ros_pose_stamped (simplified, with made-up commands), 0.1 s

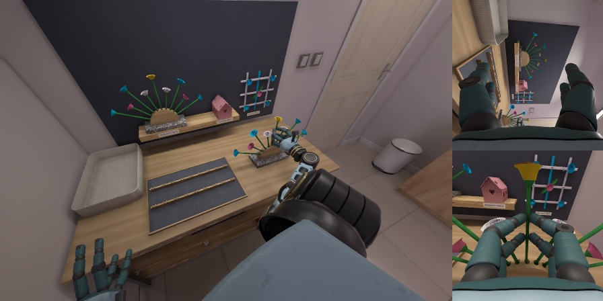R 345 -690 191, 91 -41 1, -41 -91 7, 2, tips 18 -9 131, 19 10 131, -19 9 131, -19 -11 131. L 397 70 197, 89 -46 6, -2 8 100, 112, tips 19 66 131, 19 -66 131, -19 -66 131, -19 66 131. Base. Head -47 43. Camera 107 -62 652, 50 -53 -69, -73 -68 0
right_pose: {position: {x: 0.3450, y: -0.6899, z: 0.1915}, orientation: {x: 0.694, y: -0.122, z: 0.689, w: 0.171}}
right_gripper: {position: 0.0023}
right_thumb: {thumb_x: 0.0184, thumb_y: -0.0087, thumb_z: 0.1311}
right_index: {index_x: 0.0186, index_y: 0.0097, index_z: 0.1312}
right_middle: {middle_x: -0.0186, middle_y: 0.0086, middle_z: 0.1308}
right_ring: {ring_x: -0.0186, ring_y: -0.0107, ring_z: 0.1305}
left_pose: {position: {x: 0.3969, y: 0.0701, z: 0.1975}, orientation: {x: 0.575, y: 0.374, z: 0.358, w: 0.633}}
left_gripper: {position: 0.1117}
left_thumb: {thumb_x: 0.0186, thumb_y: 0.0661, thumb_z: 0.1310}
left_index: {index_x: 0.0186, index_y: -0.0661, index_z: 0.1310}
left_middle: {middle_x: -0.0186, middle_y: -0.0661, middle_z: 0.1310}
left_ring: {ring_x: -0.0186, ring_y: 0.0661, ring_z: 0.1310}
base: {forward: 0.0000, left: 0.0000, turn_left: 0.000}
head: {pan: -0.822, tilt: 0.754}

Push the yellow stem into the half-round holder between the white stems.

right_pose: {position: {x: 0.3448, y: -0.6889, z: 0.1848}, orientation: {x: 0.694, y: -0.118, z: 0.688, w: 0.176}}
right_gripper: {position: 0.0000}
right_thumb: {thumb_x: 0.0183, thumb_y: -0.0060, thumb_z: 0.1297}
right_index: {index_x: 0.0186, index_y: 0.0056, index_z: 0.1297}
right_middle: {middle_x: -0.0186, middle_y: 0.0057, middle_z: 0.1297}
right_ring: {ring_x: -0.0186, ring_y: -0.0089, ring_z: 0.1302}
left_pose: {position: {x: 0.3971, y: 0.0700, z: 0.1974}, orientation: {x: 0.575, y: 0.374, z: 0.358, w: 0.633}}
base: {forward: -0.0001, left: -0.0002, turn_left: 0.000}
head: {pan: -0.821, tilt: 0.754}
